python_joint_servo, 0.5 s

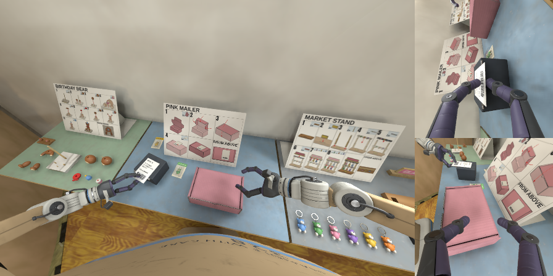R joints 21 58 -63 119 -17 -14 131, 331 -132 153, 40 72 -56, 89 -45 7, 51, tips 0 -35 146, 0 33 146. L joints 6 54 -50 62 -5 55 41, 352 336 76, 56 -79 -26, -27 13 -95, 8, tips 0 11 146, 0 -13 147. Torso joints 627. Base. Camera 91 3 693, 64 2 -77, 3 -100 0
right.servo_j([0.374, 1.005, -1.100, 2.079, -0.289, -0.237, 2.279])
right.gripper.move(0.051)
right.move_thumb(0.000, -0.035, 0.146)
right.move_index(0.000, 0.033, 0.146)
left.servo_j([0.108, 0.943, -0.881, 1.085, -0.091, 0.953, 0.718])
left.gripper.move(0.008)
left.move_thumb(0.000, 0.011, 0.146)
left.move_index(0.000, -0.013, 0.147)
torso.move(0.627)
base.move(0.000, 0.000, 0.000)

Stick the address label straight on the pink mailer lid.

right.gripper.move(0.052)
right.move_index(0.000, 0.033, 0.147)
left.gripper.move(0.000)
left.move_thumb(0.000, 0.003, 0.145)
left.move_index(0.000, -0.003, 0.146)
